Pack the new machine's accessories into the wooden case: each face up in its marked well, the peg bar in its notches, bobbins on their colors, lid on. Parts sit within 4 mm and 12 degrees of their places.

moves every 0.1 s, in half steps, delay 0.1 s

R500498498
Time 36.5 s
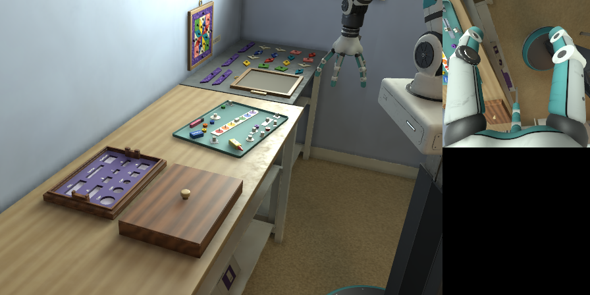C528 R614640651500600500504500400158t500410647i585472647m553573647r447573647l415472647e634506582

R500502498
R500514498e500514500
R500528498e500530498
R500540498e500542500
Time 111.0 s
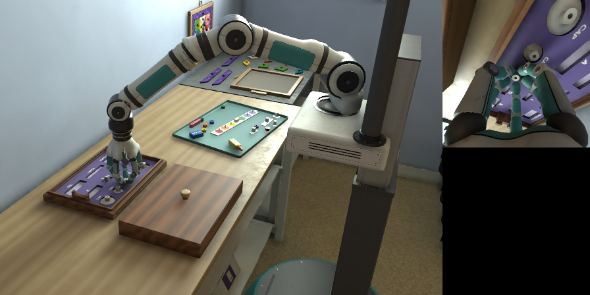C528 R428707576501600501423500564023t500481646i518494647m512516646r488516647l481494646e511587582

R529458524500490500500t500498500i501499500m500501500r500501500l499500500
R548458545500482500500
R566464561500474500500t500499500
R581470576500470500500
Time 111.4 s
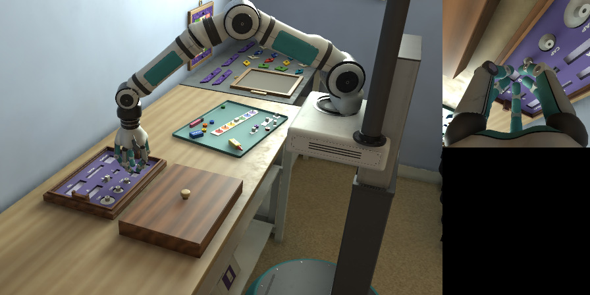C528 R435699583501600501417500556024t500479646i519494647m512516646r488516647l481494646e516577585

R589476585500466500500
R593484587500464500500
R595488588500464500500
R595490588500464498500
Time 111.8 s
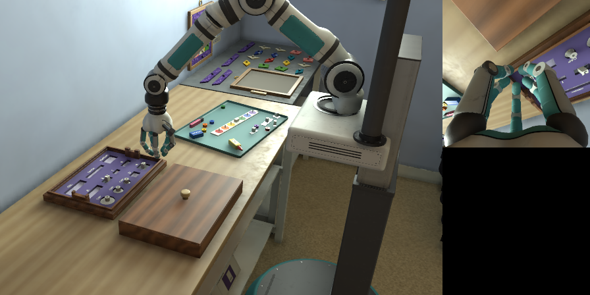C528 R455694601500600501405500533025t500480646i519493647m512516646r488517647l481494646e526561593

R595492590500464498500
R593496589500464498500
R593498587500464500500
R595500588500464500500
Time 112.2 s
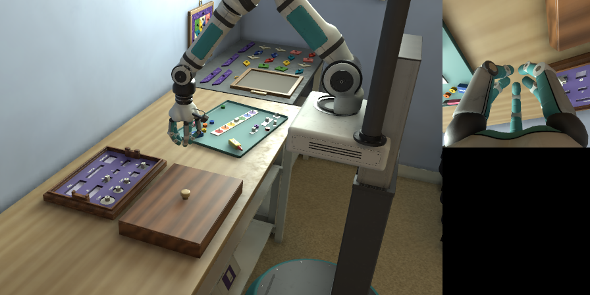C528 R475693621500600501400500505025t500480646i519493647m512516646r488517647l481494646e536552603

R595502588500464500500
R593504587502462498500
R593504589502462498500
R593506589500464500500
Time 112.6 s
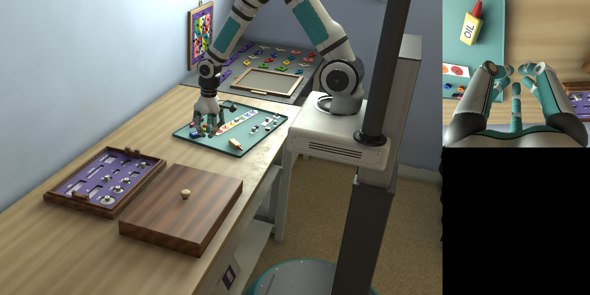C528 R495694640499600501403500477025t500480646i519493647m512516646r488517647l481494646e545547612

R593508587500464500500
R595510588500464498500
R593512587502464498500
R591514587502464498500
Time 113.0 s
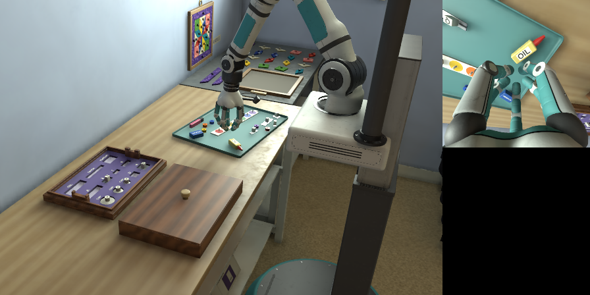C528 R516696660499600500412499452025t500480646i519493647m512516646r488517647l481494646e554546623

R589516585500464498500
R580518578500468500500
R566520563502474500500
R550520547502480498500
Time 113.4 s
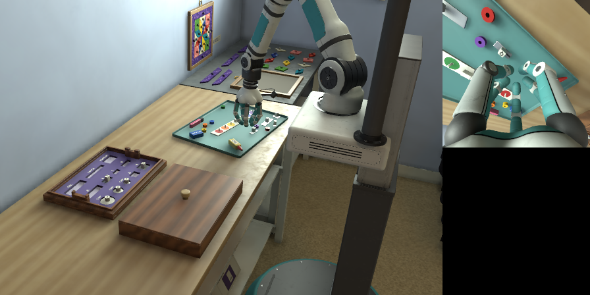C528 R534700677499600499427499431025t500480646i519493647m512516646r488517647l481494646e562549635

R534518533502486498500
R520516517
R509512507502496500500
R504506503
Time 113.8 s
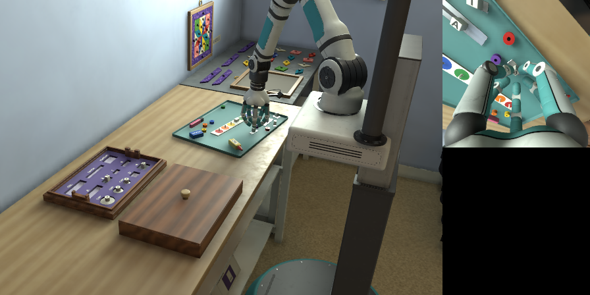C528 R541705683500600500434499425025t500480646i519493647m512516646r488517647l481494646e565552641

hold
hold
R502498498
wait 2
R500498498
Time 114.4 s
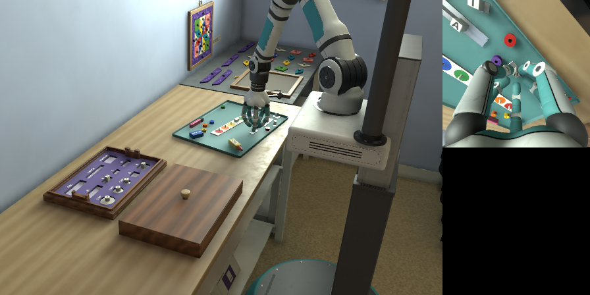C528 R541705683499600500434500425025t500480646i519493647m512516646r488517647l481494646e565553642

hold
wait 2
R500508498
R498518498500498500500
R498520498
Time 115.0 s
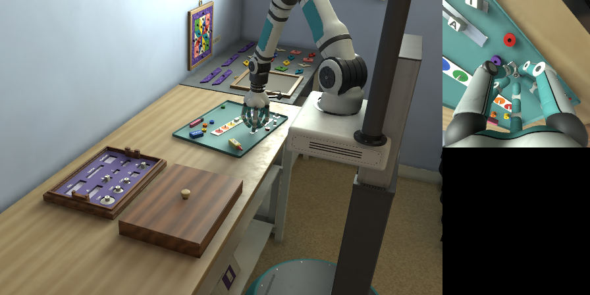C528 R541707683500600500434500425025t500480646i519493647m512516646r488517647l481494646e565553642

R500516498
R502512498
R502508498
hold
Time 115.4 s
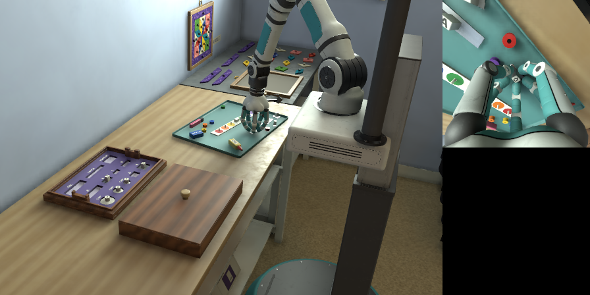C528 R540710683500600500435500424025t500480646i519493647m512516646r488517647l481494646e563556644

hold
Rt500501500i498501500m500499500r501498500l501500500
Rt500505500i495502500m498496500r503496500l504501500
Ri495502500r503496500
Rt500505500i494502499m497496500r503495499l505501500
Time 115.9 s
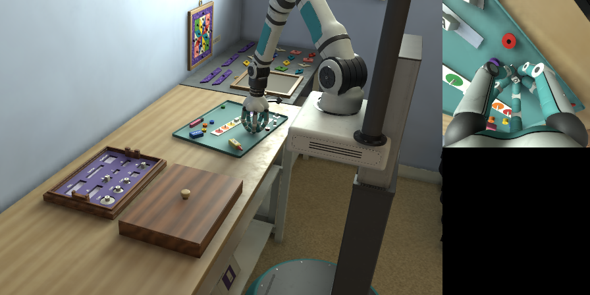C528 R540711683500600500435500424020t500482647i517494647m511515646r490514647l482495647e563556645

Rt500505500i494502499m497496500r503495499l505501500
Rt500505500i495502500m497496500r503496500l505501500
Rt500499500i499500500m499500500r500500499l505502500
Rt500502499i497501499m498498499r502498499l501501499
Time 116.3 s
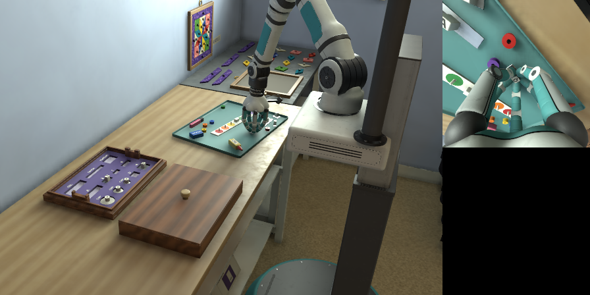C528 R540710683500600500435500424013t500486648i513496648m509512648r491512648l487496647e563556644

Rt500507496i491503495m495493495r505492495l507502496
Rt500512494i486505491m491488492r509487492l512504492
Rt500512494i484505490m491487491r510486491l514504491
Rl514504491
Rt500512493m492487491
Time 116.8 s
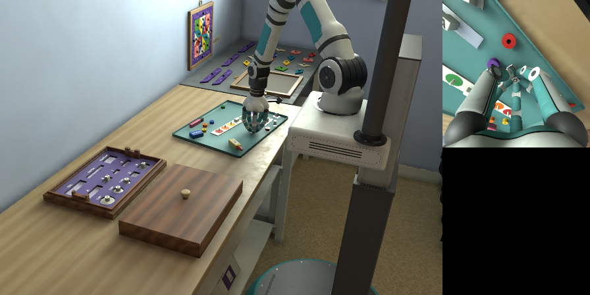C528 R540711683500600500435500424011t500487647i511497647m507511647r492511647l488496646e563556645

Rr509486490l514504491
Rm492486491
R500496498t500513493i484505490l515504491
R497488495m491486490
R487478488500498500500i483505489m491485490r510485489l515505490
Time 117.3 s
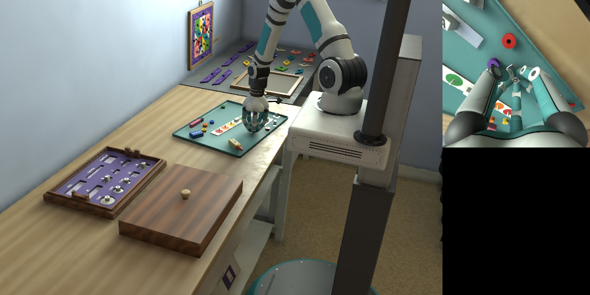C528 R540710683500600500435500424010t500487647i511497647m507511646r493511647l488496646e563556644

R471470478
R452464467500496500500
R434460455500494500500
R418458447500492500500
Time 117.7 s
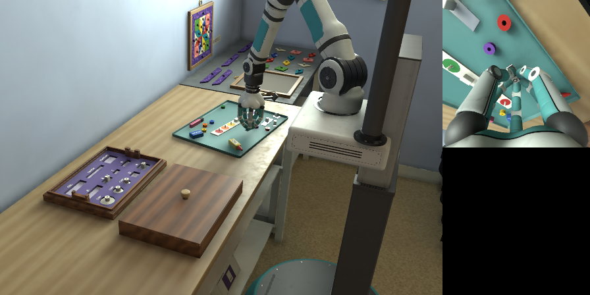C528 R534705679500600500436500423010t500487647i511497647m507511646r493511647l488496646e561552639

R407460439500492500500
R402462434498492500500
R398464432498492502500
R398468432500492502500
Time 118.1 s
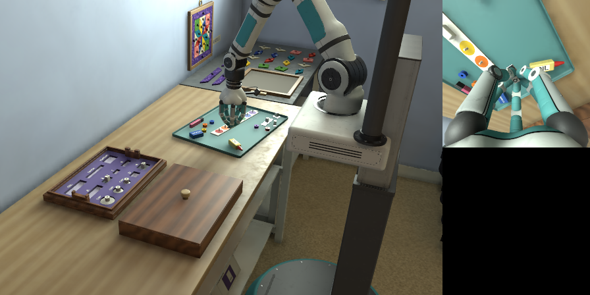C528 R514696666501600500441501419010t500487647i511497647m507511646r493511647l488496646e554548627

R398470434500492502500
R398474434498492502500
R396476431498490500500
R396480431498490500500i483504489m492485490r509485489l515504490
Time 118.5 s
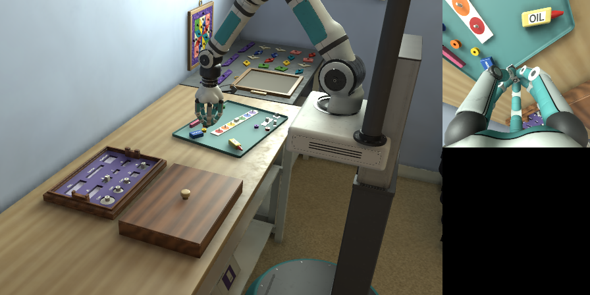C528 R491690651500600501446500416010t500487647i511497647m507511646r493511647l488496646e547548617

R396482431500492502500
R396486433500492502500
R396488433498490502500
R396494431498490502500
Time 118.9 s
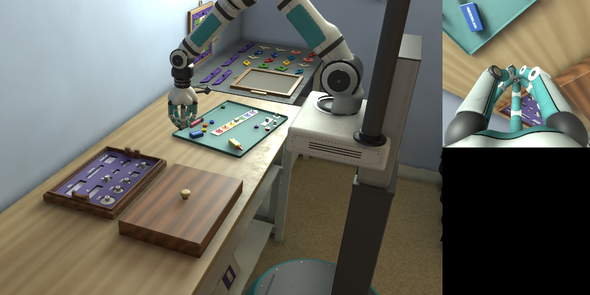C528 R467686636500600501452501412010t500486647i511496647m508511646r493510646l488496646e537553610

R396500431500492502500
R396506431500492502500t500514492m493485491r508485490l515504491
R398518434500492502500
R403532438498492502500
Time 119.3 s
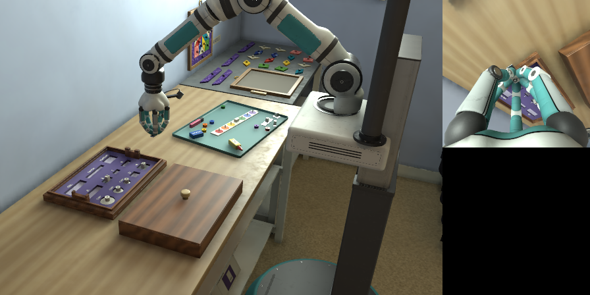C528 R443686620500600500458501409010t500486647i511496647m508510646r493510646l488496646e525564603

R420546449498492502500
R439554459500494502500
R463554475
R481548489500498502500
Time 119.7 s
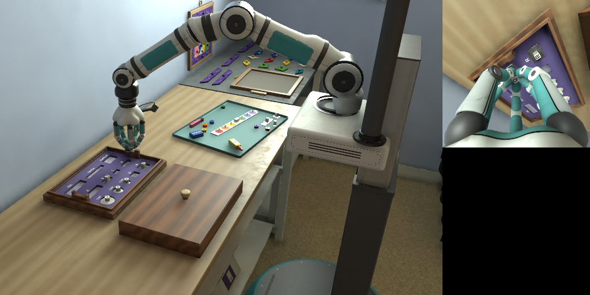C528 R425696608501600500463500407010t500486647i511496647m508510646r492510646l488496646e513583598

R494534499
R500520500
R502508500
hold
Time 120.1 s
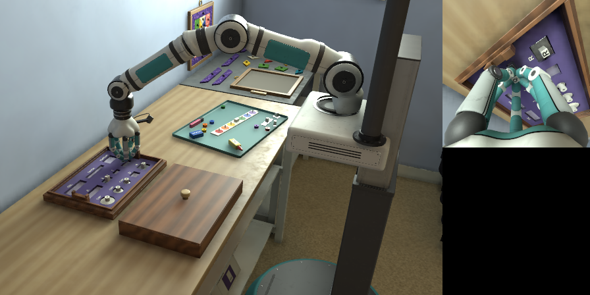C528 R422704607500600500464500407010t500486647i511496647m508510646r492510646l488496646e511591597

hold
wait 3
R504496503
R503496505
hold
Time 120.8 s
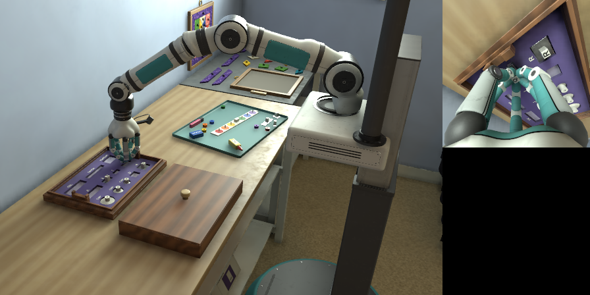C528 R422705607500600500464500407010t500486647i511496647m508510646r492510646l488496646e511591597

hold
hold
Rr507486491l515503491
hold
hold
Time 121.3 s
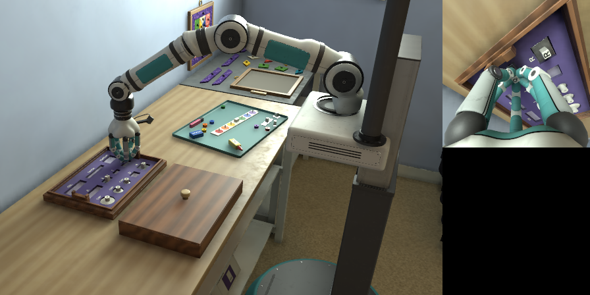C528 R422705607500600500464500407010t500486647i511496647m508510646r492510646l488496646e511591598

R502504498502500498500
R501508494503500496500
R501510494
R502508500
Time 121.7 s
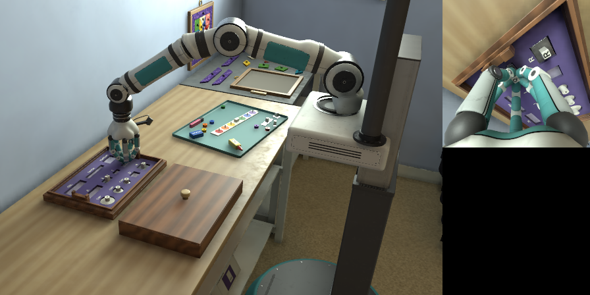C528 R422706606502600501464502407010t500486647i511496647m508510646r492510646l488496646e510593597

R502506502
R502504500
hold
hold
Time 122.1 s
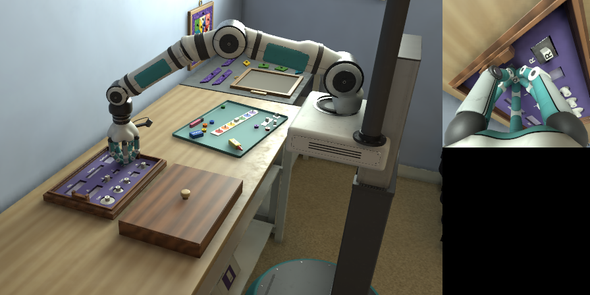C528 R422708606502600501464502407010t500486647i511496647m508510646r492510646l488496646e509595597

hold
Rt500508496i491502495m497492496r504493496l508502496
Rt500499500i499500500m500499500r500499500l501500500
Ri501500500m500501500r500501500l499500500
hold
Rt500500499i500500499m501501499r500500499l500500499
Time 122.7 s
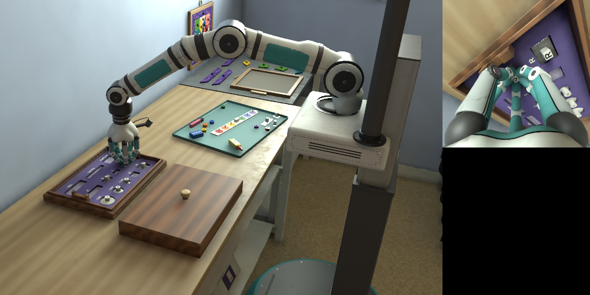C528 R422708606502600501464502407013t500484648i513496648m508511647r492511647l487495647e509595597

Rt500499499i501500499r499501499l499499499
Rt500495499i505498499m503504499r497504499l495498499
Ri506498500m503503500r497504500
Rt500498500i504499500m502502500r498503500
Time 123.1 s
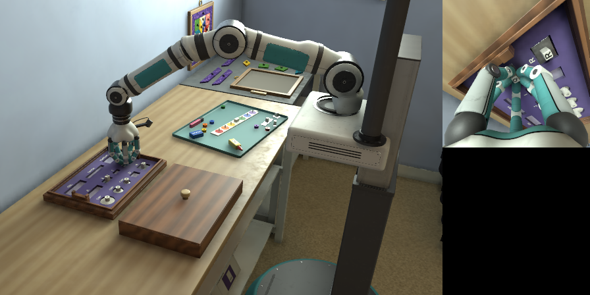C528 R422708606502600501464502407017t500482647i514495646m509513646r491513646l485495646e509595597

Rl499500501
Rt500501500
hold
hold
R504488503
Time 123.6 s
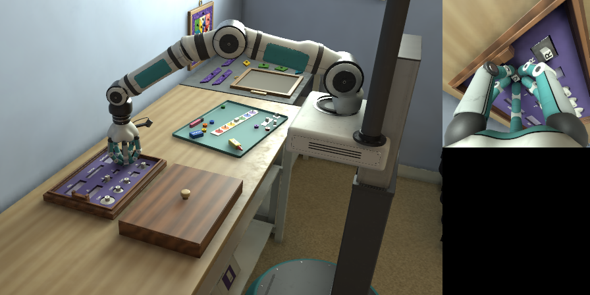C528 R422708606502600501464502407022t500481647i518494646m511515646r489516646l482494647e509595597

R504476503
R509460505500502500500
R516446512500504500500t500499500i501499500m501502500r499501500l498500500
R536438529500510500500
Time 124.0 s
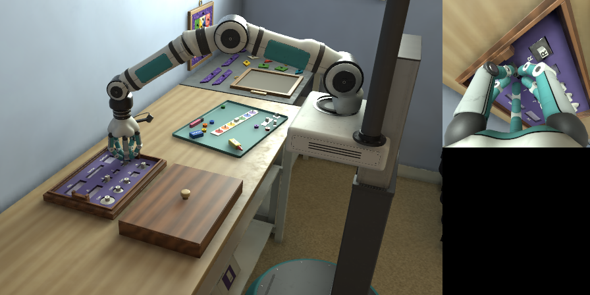C528 R423702607502600501463502407022t500481647i518494646m511515646r489516646l482494647e511591597

R558440546500514500500
R577448561500520500500i501500500
R589458571500524500500
R597468576500524500500
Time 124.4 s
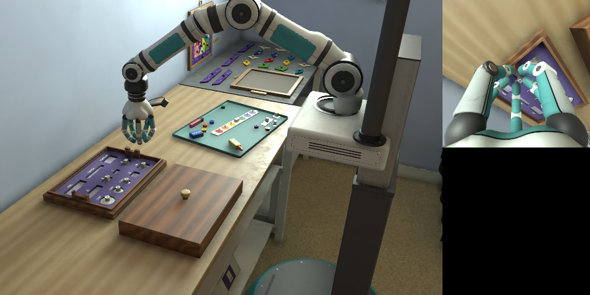C528 R436690618501600501452502412025t500480647i519494646m512517646r488517646l480494647e518574601

R598476578500524500500
R598484578500524498500
R598490578500526498500t500498500i502499500m501502500r499501500l498499500
R600494580500526500500t500496500i504499500m502503500r498503500l496499500
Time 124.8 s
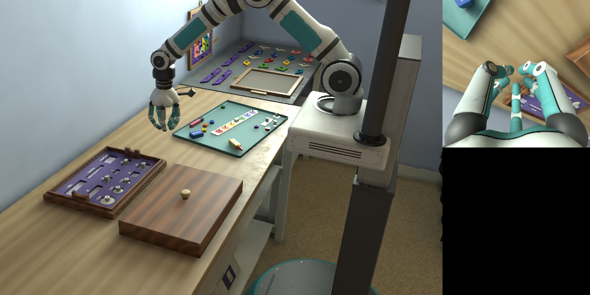C528 R457686635501600501436501423025t500480647i519494646m512517646r488517646l480494647e530560608

R600494580500526500500
R600498578500526498500
R598502578500524498500
R598504578500524500500
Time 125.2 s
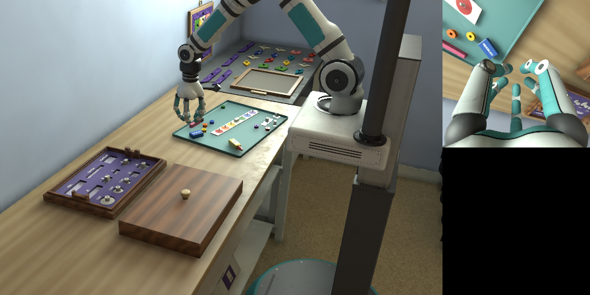C528 R479686652501600500422501437032t500476647i523493646m514519646r486519646l477493647e541552616

R598504578500526500500
R600506578500526500500
R598508578502526500500t500502500i499500500m500499500r500499500l502500500
R598510578502524498500i498500500m499499500r501499500
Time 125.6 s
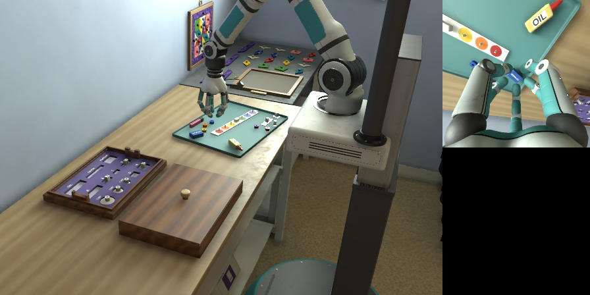C528 R501687670500600499412500453032t500476647i523493646m514520646r486520646l477493647e551549624

R598510578500524498500i499500500
R598512578500526500500t500501500
R599514576500526500500
R597516576502526498500t500501500i499501500m500499500r500499500l502501500
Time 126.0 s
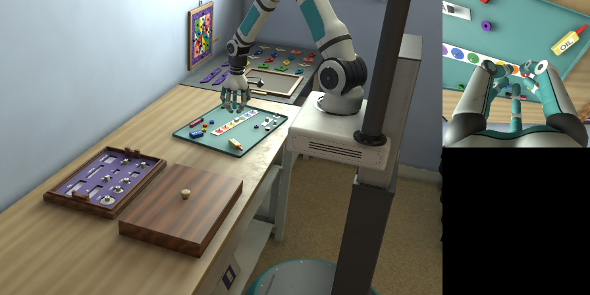C528 R522690687500600499404500471029t500478647i522493646m513519646r487519646l478493647e560549633

R596518578502524498500t500501500l501501500
R597520576502524500500
R597520576502526500500t500501500i499500500m499499500r501499500l501500500
R595522575502524498500
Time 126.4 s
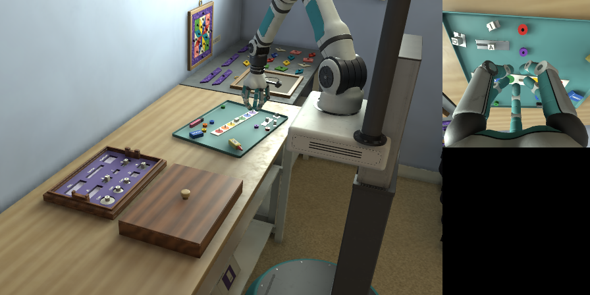C528 R543694704500600499400499490028t500479647i521493646m513518646r487518646l479494647e569553644

R593524571500524498500i499500500l502500500
R582526562500522500500t500501500i499500500
R568524552502518500500t500500501l501500500
R549522537502512498500t500499500
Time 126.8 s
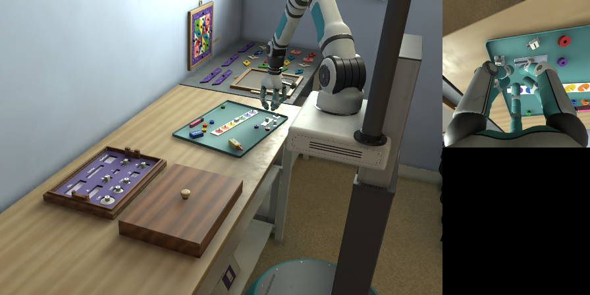C528 R562700719499600499400499508026t500480647i520493646m513517646r487517646l481493647e578560654

R535520525502508498500t500499500
R520516515502506500500t500500499l499500500
R509510505
R504504501
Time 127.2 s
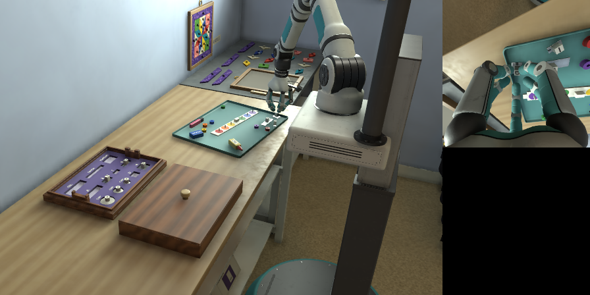C528 R569705725499600500401500514026t500479646i520493646m513517646r487517646l481493647e582565659

hold
hold
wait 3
R497498494
hold
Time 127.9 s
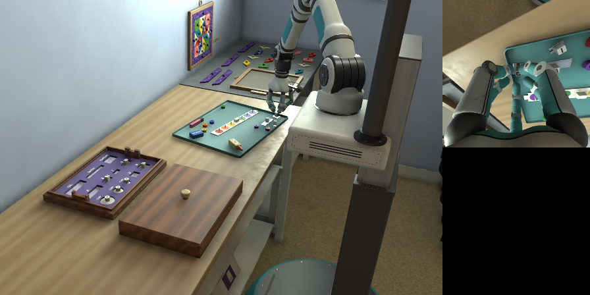C528 R569705725500600500401500514026t500480646i520493646m513517646r487517646l480493647e582565659

hold
hold
R500500498
R501504496
R501508496
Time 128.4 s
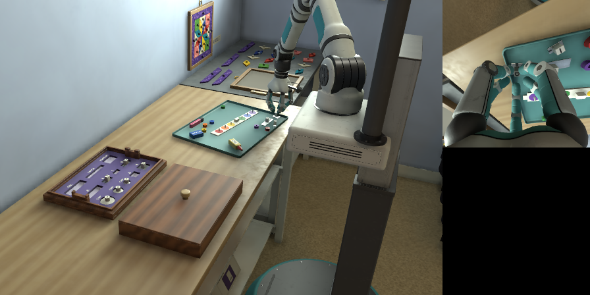C528 R569706724500600500401500514026t500480646i520493646m513517646r487517646l480493647e582565659

R500510498
R500510498
R500508498
R500504498
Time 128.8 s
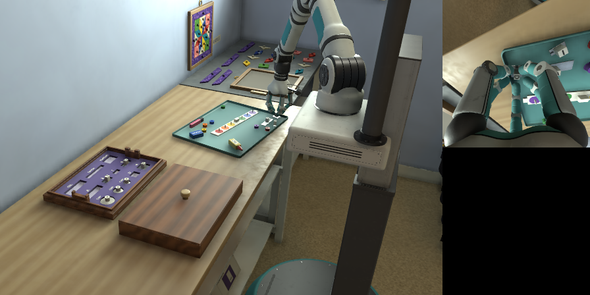C528 R569708724500600500401500514026t500480646i520493646m513517646r487517646l480493647e581567660

R500502498
R503504496
R503504496
R500502498
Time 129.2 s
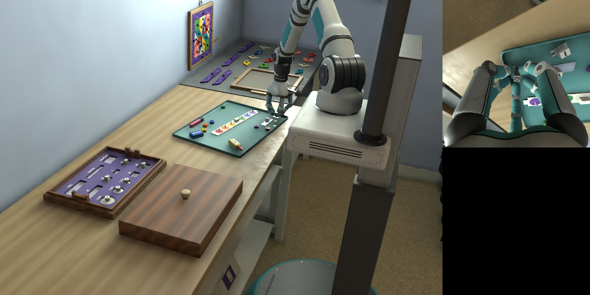C528 R569710724500600500401500514026t500480646i520493646m513517646r487517646l480493647e581568661

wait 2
Rt500501500i499500500l502501500
Rt500504500i496501500m498497500r502497500l505502500
hold
Rt500504500i496502500m497497500r503497500l500500499
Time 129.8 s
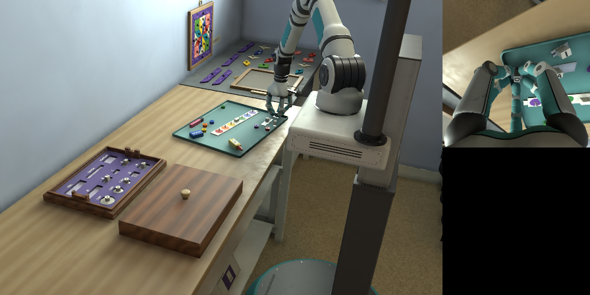C528 R569710724500600500401500514024t500481646i519494646m512517646r488517646l481494647e581568661

Rt500504500i495502500m497497500r503497500
Rt500504500m497497500r503497500
Rt500504500i495502500m498496500r502496500
Rt500501500i499500500m498496500r499500500
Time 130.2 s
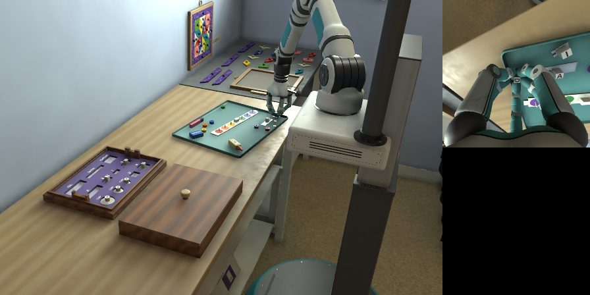C528 R569710724500600500401500514015t500486646i514495647m509513647r491513647l481494646e581568661

Rt500502499i496501498m498497498r502497498l503501499
Rt500506496i490503493m494493494r507491494l509503495
Rt500511493i485505490m491488491r511487490l515505492
Rt500511493i485505490m491488491r511486490l516505491
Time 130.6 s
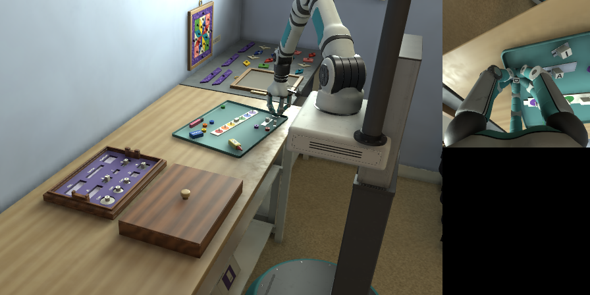C528 R569710724500600500401500514012t500487646i512496646m508511646r491512646l481494646e581568661

Ri487506492m492489492
Rr512487490l507503496
hold
hold
R499484494500502500500
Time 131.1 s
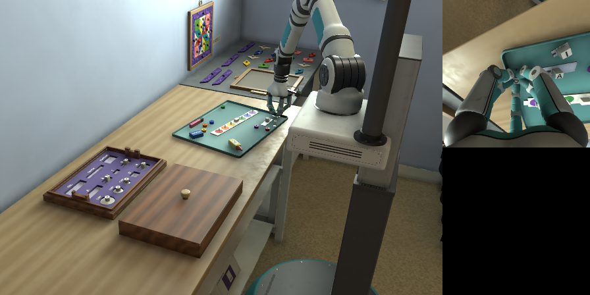C528 R569710724500600500401500514010t500488645i511496645m507510645r491512646l488496643e581568661

R493470489
R477460475500506500500
R461456458500510500500
R443456442500514500500
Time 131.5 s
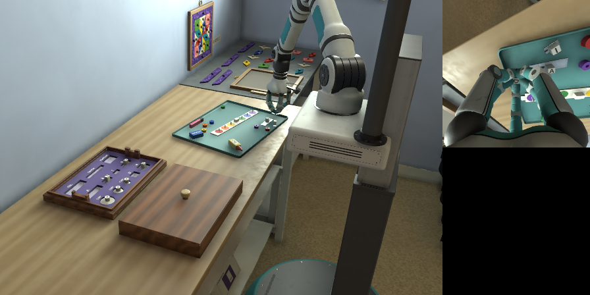C528 R566705722500600500401500516010t500488645i511496645m507510645r491512646l488496643e580564658

R429460426500518500500
R419466416500520500500
R413472412500522500500
R410476407498522500500
